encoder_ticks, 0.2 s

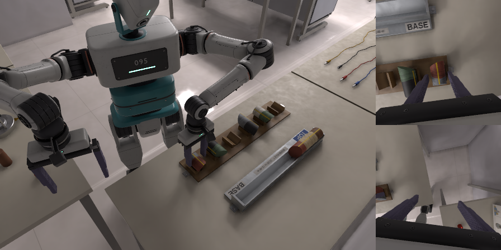R joints 119 41 -103 79 -70 101 -143, 513 -270 259, 0 0 -100, 0 -100 0, 128. L joints 102 31 -108 108 -84 75 94, 421 107 62, 1 -1 -100, 33 -94 2, 62. Torso joints 363. Base. Camera 985 -110 874, -66 22 -72, 34 94 -3
3404,2518,879,2943,1252,3197,419,128,3211,2404,821,3276,1096,2904,3113,62,363,0,0,2048

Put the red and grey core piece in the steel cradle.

3404,2518,879,2943,1252,3197,419,128,3197,2400,814,3272,1081,2892,3116,22,363,0,0,2048
